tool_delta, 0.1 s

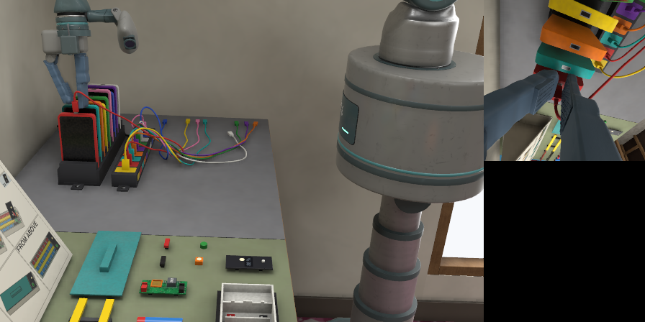R -324 363 1093, 7 98 -21, 100 -6 6, 10. Base. Camera 539, 2 40 91, 100 -4 0

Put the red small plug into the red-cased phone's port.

R498500505499498500490
